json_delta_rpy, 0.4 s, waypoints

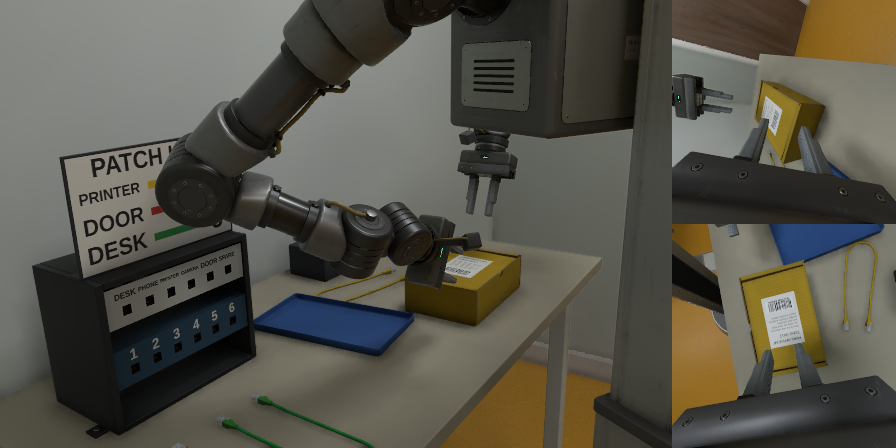R 491 -153 178, -18 33 -93, 87 49 0, 30. L 327 30 139, 42 -76 -50, -25 43 -87, 42. Base. Camera -513 625 501, 88 -39 -27, -42 -91 -4

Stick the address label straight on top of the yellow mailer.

{"right": {"position": {"x": 12.5, "y": -21.1, "z": 5.3}, "rotation": {"roll": -0.2, "pitch": 0.0, "yaw": 0.0}}, "left": {"position": {"x": -0.1, "y": 0.5, "z": 0.1}}, "base": {"forward": -0.1, "left": 0.0, "turn_left": 0.0}}
